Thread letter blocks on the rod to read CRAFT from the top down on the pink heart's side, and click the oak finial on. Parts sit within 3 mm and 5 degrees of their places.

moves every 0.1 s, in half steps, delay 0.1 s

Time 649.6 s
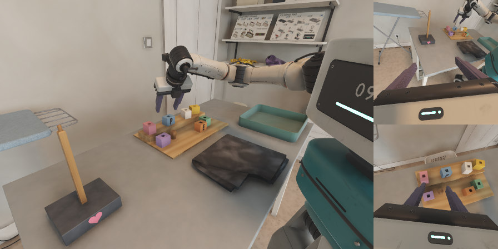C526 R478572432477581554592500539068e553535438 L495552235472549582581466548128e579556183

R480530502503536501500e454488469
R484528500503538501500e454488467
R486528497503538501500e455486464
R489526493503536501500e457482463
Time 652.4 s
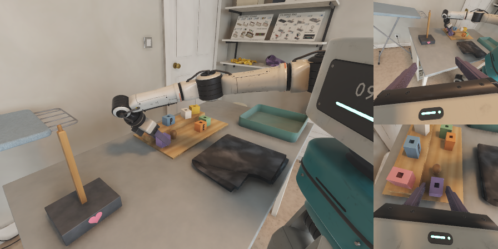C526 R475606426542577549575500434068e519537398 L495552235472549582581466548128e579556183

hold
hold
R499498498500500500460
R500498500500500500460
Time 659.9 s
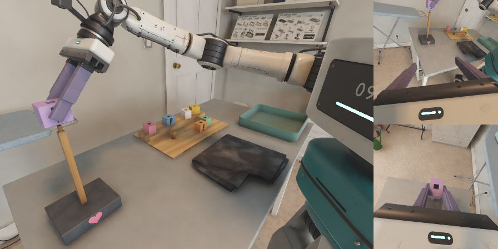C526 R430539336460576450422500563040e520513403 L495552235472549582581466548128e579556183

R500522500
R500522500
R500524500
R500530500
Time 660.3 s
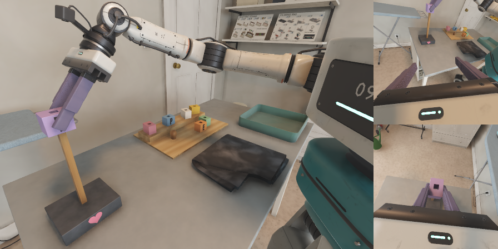C526 R430545336460576450422500563040e520515404 L495552235472549582581466548128e579556183

R500546500
R497564499
R500564500
R498576501
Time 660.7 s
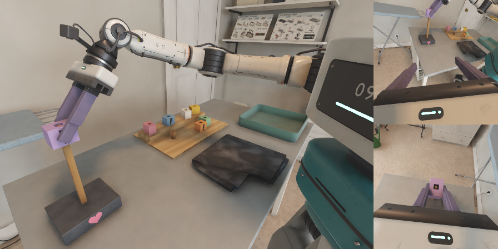C526 R430553336460576450422500563040e521520406 L495552235472549582581466548128e579556183

R497578499
R497576499
R497578499
R497578499
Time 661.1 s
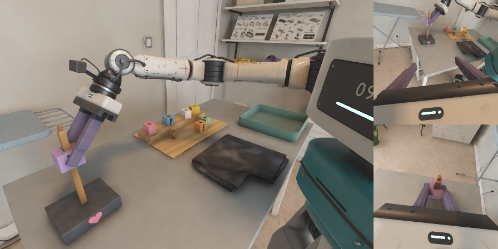C526 R430569336460576449422500563040e522528407 L495551235472549582581466548128e579556183

R497578499
R497578499
R497576499
R497564499
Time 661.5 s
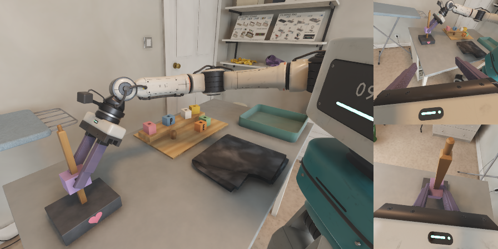C526 R430587336460576450422500563040e523536406 L495551235472549582581466548128e579556183

R497550499
R497534499
R497522499501500502526
R497512499
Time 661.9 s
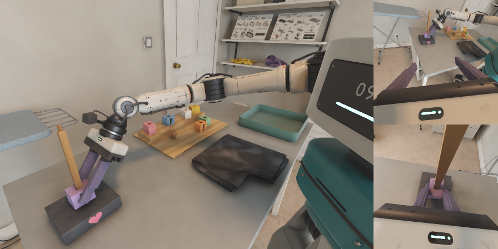C526 R430598336460576450422500563040e523541405 L495551235472549582581466548128e579556183

hold
hold
hold
hold
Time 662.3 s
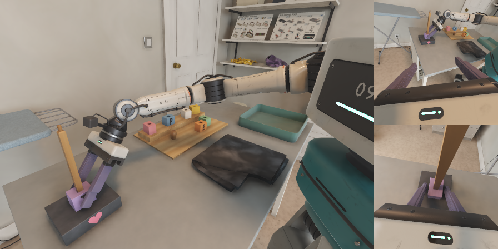C526 R429599336459576450422499563065e523542404 L495552235472549582581466548128e579556183

hold
hold
R510494513e507492519
R521486527e516486539
R533476543
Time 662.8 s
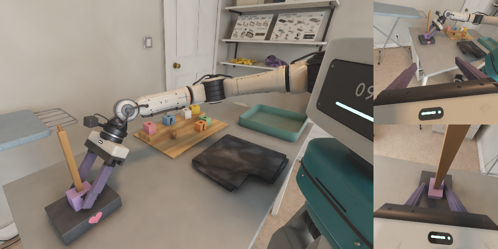C526 R430599336459576450422499563066e524541406 L495552235472549582581466548128e579556183

R543472556499502498500
R550470568499508498500
R554474575500514500496
R556480583500524500500
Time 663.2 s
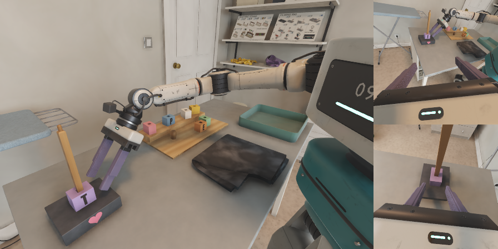C526 R437594347458576451423500564066e532538420 L495552235472549582581466548128e579556183

R555486588499532498500
R551490593499534498500
R545492594499536498500
R541492596499536498500
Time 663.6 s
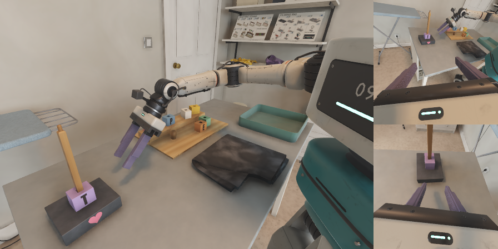C526 R450590365449576460437499578062e548534436 L495551235472549582581466548128e579556183

R540492597500536500500
R538494599502538499500
R536496600501538497500
R534496601500536500500
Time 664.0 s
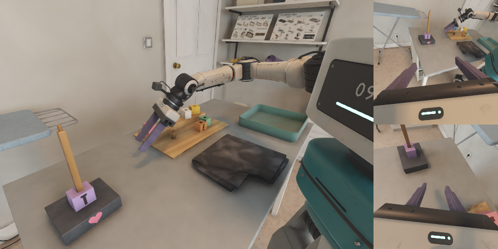C526 R460588389439576478465500594062e564530445 L495551235472549582581466548128e579556183

R535498602500536500500
R535498602500536500500
R537498601500536500500
R537498601500538500500
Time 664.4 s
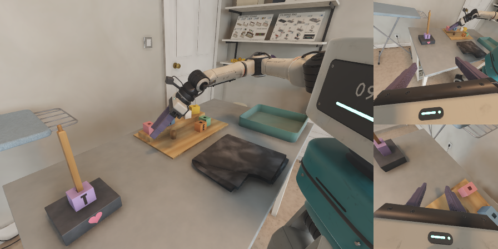C526 R467587409435576493489500599062e578525449 L495551235472549582581466548128e579556183

R537500601501538497500
R541500599501536497500
R542500601500538500500
R544500597500538500500
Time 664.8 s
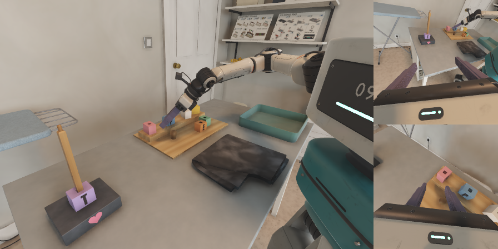C526 R475587431436576511517500599062e589521450 L495552235472549582581466548128e579556183

R546500596502536499500
R546500596502536499500e531492500
R548502595500538500500
R549502590500538500500
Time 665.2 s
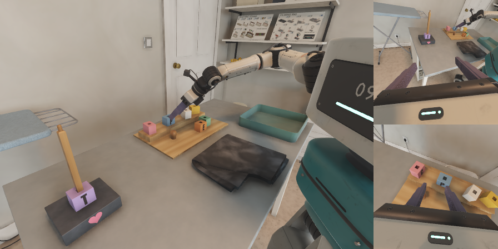C526 R487587455443576530547500588062e597517450 L495552235472549582581466548128e579556183

R552502588502538499500
R554500587502538499500
R555502584500536500500
R557504580500536500500
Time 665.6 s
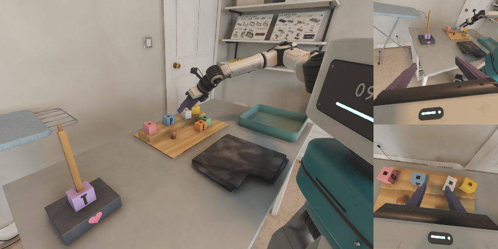C526 R496587472452576543567500574062e601515449 L495552235472549582581466548128e579556183

R556504574500536500500
R550502564500532500500
R542502552500528500500
R535502540502522499500
